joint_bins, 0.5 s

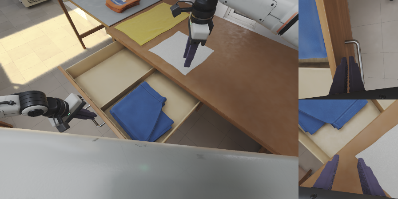R joints 86 18 -83 65 84 -94 -43, 570 -113 283, 0 -1 -100, 100 0 0, 45. L joints 67 81 -110 123 54 -38 -73, 345 301 100, 26 -22 -94, -73 60 -34, 5. Torso joints 375. Base. Head 6 60. Camera 136 7 672, 50 5 -87, 10 -100 0

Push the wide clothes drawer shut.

128 128 128 128 128 128 128 89 130 107 132 117 125 127 142 15 128 128 128 128 128 128
